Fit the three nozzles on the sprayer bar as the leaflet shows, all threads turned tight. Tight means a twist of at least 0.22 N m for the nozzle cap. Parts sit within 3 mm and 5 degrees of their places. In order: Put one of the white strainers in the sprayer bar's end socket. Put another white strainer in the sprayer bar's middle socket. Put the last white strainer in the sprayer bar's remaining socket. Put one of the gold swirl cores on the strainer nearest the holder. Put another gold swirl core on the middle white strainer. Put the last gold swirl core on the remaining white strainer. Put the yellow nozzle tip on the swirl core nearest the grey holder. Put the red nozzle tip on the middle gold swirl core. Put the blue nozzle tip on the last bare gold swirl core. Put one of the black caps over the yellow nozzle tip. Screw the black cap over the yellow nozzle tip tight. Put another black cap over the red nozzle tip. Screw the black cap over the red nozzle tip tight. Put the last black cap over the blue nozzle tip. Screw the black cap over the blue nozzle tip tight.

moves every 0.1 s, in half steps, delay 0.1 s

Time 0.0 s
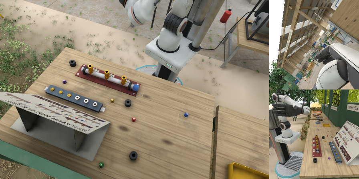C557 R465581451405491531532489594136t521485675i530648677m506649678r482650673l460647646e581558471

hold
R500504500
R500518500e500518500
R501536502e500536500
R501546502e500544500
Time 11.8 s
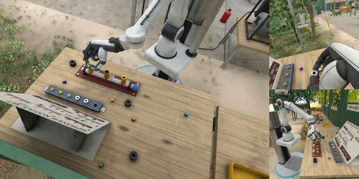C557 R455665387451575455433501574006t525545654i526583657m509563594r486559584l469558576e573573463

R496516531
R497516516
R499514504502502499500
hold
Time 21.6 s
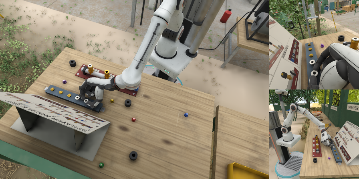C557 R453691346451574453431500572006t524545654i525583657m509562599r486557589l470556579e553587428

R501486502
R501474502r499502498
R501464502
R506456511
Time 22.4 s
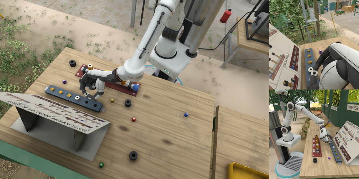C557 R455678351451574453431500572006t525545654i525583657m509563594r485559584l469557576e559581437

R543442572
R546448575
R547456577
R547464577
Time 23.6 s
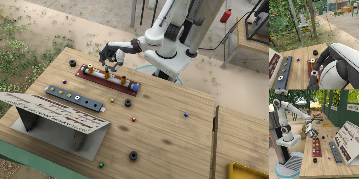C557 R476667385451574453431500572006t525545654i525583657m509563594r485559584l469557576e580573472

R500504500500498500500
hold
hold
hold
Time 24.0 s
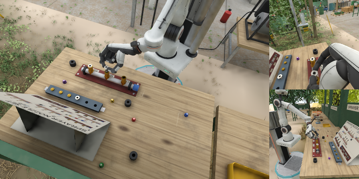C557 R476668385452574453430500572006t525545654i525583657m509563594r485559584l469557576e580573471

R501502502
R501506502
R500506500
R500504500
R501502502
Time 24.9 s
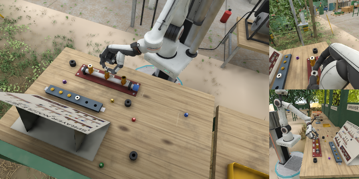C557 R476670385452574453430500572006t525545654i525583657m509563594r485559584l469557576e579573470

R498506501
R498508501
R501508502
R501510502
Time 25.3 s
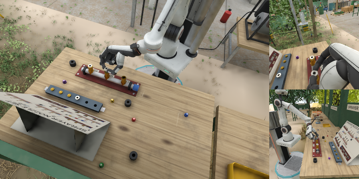C557 R476672385452574453430500572006t525545654i525583657m509563594r485559584l469557576e579573470

R500510500
R500508500
R501506502
R501506502
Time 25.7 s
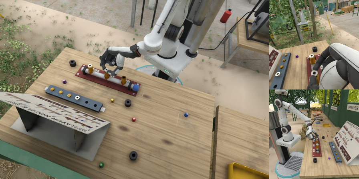C557 R476674385452574453430500572006t525545654i525583657m509563594r485559584l469557576e578573468

hold
R500502500
hold
hold
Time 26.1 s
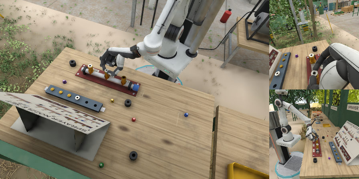C557 R476675385452574453430500572006t525546654i525583657m509563594r485559584l469557576e578573468

Rt499503499i501496498
hold
hold
hold
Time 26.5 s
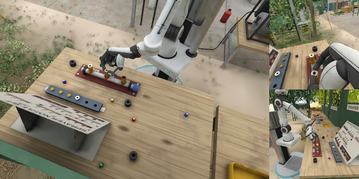C557 R476675385452574453430500572006t524546654i526583657m509563594r485559584l469557576e578573468

Rt500502500m500500501
Rl501500501
hold
Ri500497499r500500501
hold
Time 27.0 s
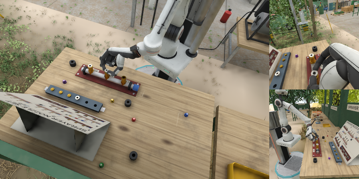C557 R476675385452574453430500572006t524546654i526583657m509563595r485559584l469558576e578573468

Ri500498499
Rt500501500i500499500r500500499
Rt500499500i500501500l500500499
Rt500498500i500501500
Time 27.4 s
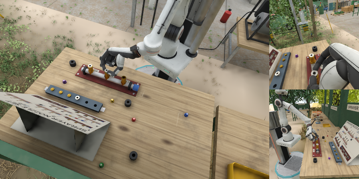C557 R476675385452574453430500572007t524546654i525584657m509563595r486559585l470557577e578573468

Rt500497500i500502499
Rt500497500i500502499
R500498500t499494500i499508500m500500502r500500502l500500502
Ri499509500m500499506r500498504
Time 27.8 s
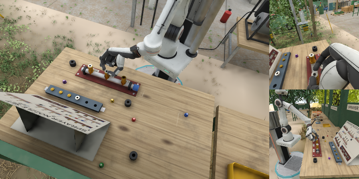C557 R476675385452574453430500572010t525543654i525586656m509563595r486559584l469557576e578573468

Rt500497500i499506500m500499507r500497505l500500502
Rm500499507r500498505l500500502
Rr500500503l500500502
Rt500501500r500500503l501500502
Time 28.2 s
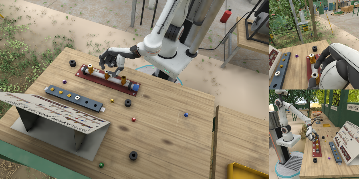C557 R476675385452574453430500572019t524538654i524594656m509562603r486556590l469557579e578573468

Rm500500501r500500502l501500502
Rr500501502l500500502
Rl500500502
hold
Rl501499501
R501496502l501499501
R501488504
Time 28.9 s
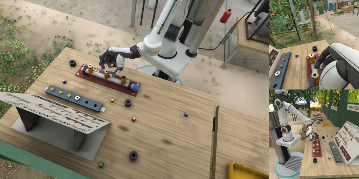C557 R476675385452574453430500572018t524539654i524594656m509561605r486557593l469557583e578573468

R503478503l500499501
R500462500500498500500
R491452491
R470456474500498500500l501500501
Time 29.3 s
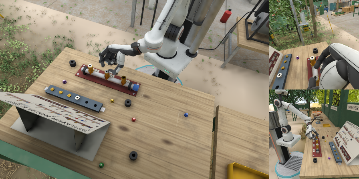C557 R476669385452574452430500571018t524539654i524594656m509561605r486557593l469556584e580573471

R451468453500496500500
R439490438500496500500
R436508433
R433524432499496503500
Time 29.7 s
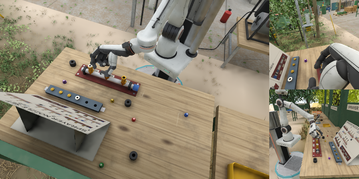C557 R466664374454574452428500570018t524539654i524594656m509561605r486557594l470556585e575573464

R434534435
R438548440498496501500
R449556447498496501500
R462560462499496503500
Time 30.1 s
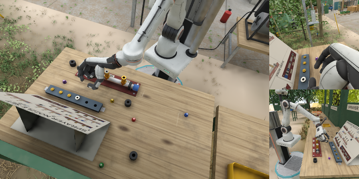C557 R452673360455574450426501568018t524539654i524594656m509561605r486557594l470556585e563577447

R475558475
R487546485
R496528493
R500512500
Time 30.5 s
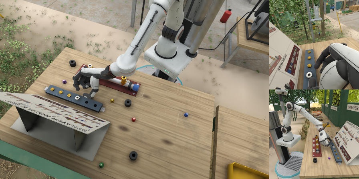C557 R447684354455574450425500567018t524539654i524594656m509561605r486557594l470556585e555582438

R501504502
R501500502
hold
R498500501
R493504498
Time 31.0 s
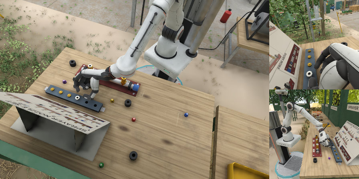C557 R447685354455574449425500567018t524539654i524594656m509561605r486557594l470556585e554583437

R485510494
R479514492
R478516490
R485516492
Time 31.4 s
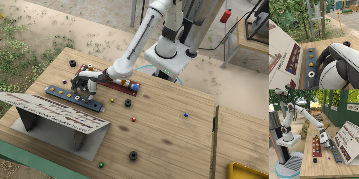C557 R443688352455574450425500567018t524539654i524594656m509561605r486557594l470556585e552585434

R492514494
R497508497
R497506499
hold
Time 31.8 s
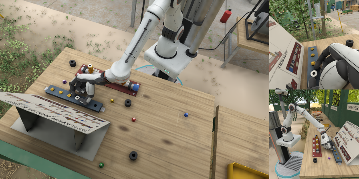C557 R441691351455574449425500566018t524539654i524594656m509561605r486557594l470556585e549587432

hold
hold
Rt500503500i500497500
Rt500505500i500495500
Ri501495500
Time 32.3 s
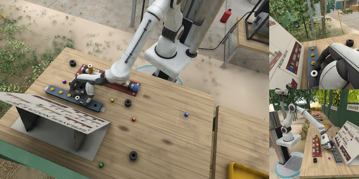C557 R441692351455574449425500567017t524540654i524594656m509561605r486557594l470556585e549587431

Ri501495500
Ri501495500
Rt500502500i500495500
Rt500503500i500495500
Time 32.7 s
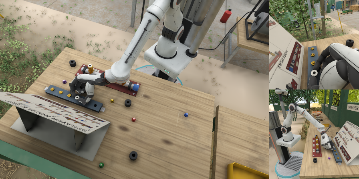C557 R441692351455574449425500567009t524544654i525587657m509561605r486557594l470556585e549587431

Rt500504500i500495500
Rt500500499i500499499
Rt501502499i501498498m500500497r500500497l500500497
Rm500500495r500500496
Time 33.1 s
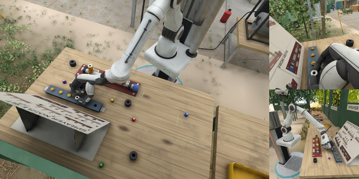C557 R441692351455574449425500567006t524545655i525584657m509561605r486557594l470556585e549587431

Rt500503499i500496499r500500496l501500496
Rm500500495r500500496l501501496
Rt500503499m500500496r500500496
Rm500500496r500501496l500501497
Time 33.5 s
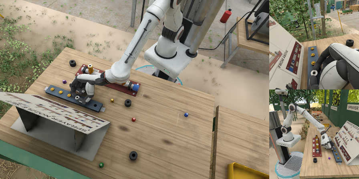C557 R441692351455574449425500567006t524545654i525583657m509561599r486557589l470556580e549587431

Rm500501497
hold
R503496501r499502498l500501499
hold
hold
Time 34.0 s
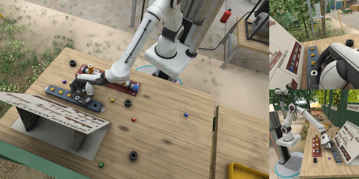C557 R441691351455574449425500567006t524545654i525583657m509562594r486558585l469557577e549587431

hold
R501490502
R501478502
R501466502
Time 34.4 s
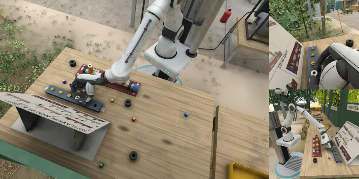C557 R441691351455574449425500567006t524545654i525583657m509563594r486559584l469558576e549587432

R505458503500498500500
R516448510500496500500
R531442517
R550444523500496500500
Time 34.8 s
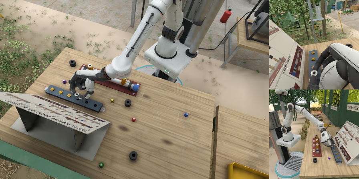C557 R443682351456574449424500566006t524545654i525583657m509563594r486559584l469558576e553584436

R566448529
R582454536500496500500
R592458541499496498500
R594466542499496498500
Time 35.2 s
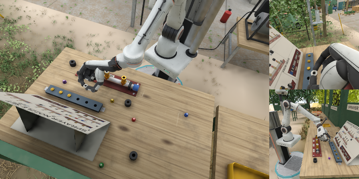C557 R456671357457573448423500564006t524545654i525583657m509563594r486559584l469558576e564577448

R597470544
R596478542502496499500
R596484542501494497500
R587492539
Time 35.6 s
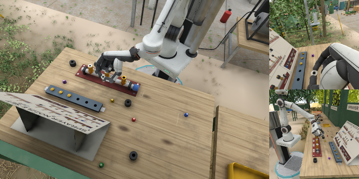C557 R477664366457573446421500562006t524545654i525583657m509563594r486559584l469558576e576573465

R577496536499496498500
R564504529
R554510524501496497500
R539520516501496497500
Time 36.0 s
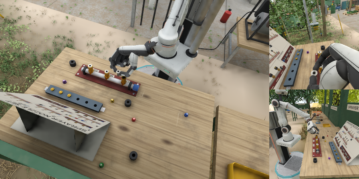C557 R494662374459573445420500560006t524545654i525583657m509563594r486559584l469558576e583573480

R522526510
R510526505
R503518501
R498510501
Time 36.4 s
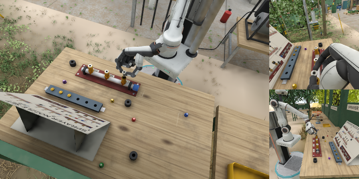C557 R500666376460573445419500558006t524545654i525583657m509562594r486559584l469558576e583574482

hold
hold
hold
hold
R500504500
